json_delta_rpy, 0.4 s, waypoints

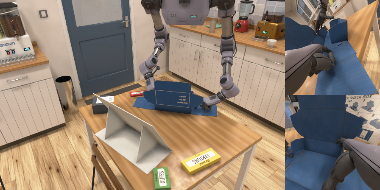R 219 -113 81, -9 57 -82, 100 4 -7, 96, tips 15 -38 107, 29 132 105, 5 133 105, -19 133 102, -44 123 85. L 213 191 -2, 3 -19 -98, -21 96 -19, 0, tips 33 -78 94, 26 -110 121, 5 -41 64, -11 -38 59, -27 -36 55. Base. Camera 1413 148 810, -82 -27 -51, -29 96 -4

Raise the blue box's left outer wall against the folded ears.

{"right": {"position": {"x": -12.6, "y": 0.3, "z": -6.0}, "rotation": {"roll": 0.0, "pitch": -0.1, "yaw": -0.2}, "thumb": {"thumb_x": 0.5, "thumb_y": 0.3, "thumb_z": 0.2}, "index": {"index_x": 0.4, "index_y": 0.0, "index_z": 0.0}, "ring": {"ring_x": 0.3, "ring_y": 0.1, "ring_z": -0.1}, "little": {"little_x": -0.5, "little_y": 2.0, "little_z": -3.4}}, "left": {"position": {"x": -1.9, "y": 2.2, "z": -10.1}, "rotation": {"roll": 3.0, "pitch": -0.2, "yaw": 0.7}, "thumb": {"thumb_x": -0.1, "thumb_y": -0.2, "thumb_z": -0.1}, "index": {"index_x": -1.9, "index_y": 19.2, "index_z": 4.2}, "middle": {"middle_x": 0.0, "middle_y": 0.0, "middle_z": -0.1}, "ring": {"ring_x": -0.1, "ring_y": -0.5, "ring_z": 0.3}, "little": {"little_x": 0.3, "little_y": -0.1, "little_z": -0.1}}, "base": {"forward": 0.0, "left": 0.1, "turn_left": 0.0}}
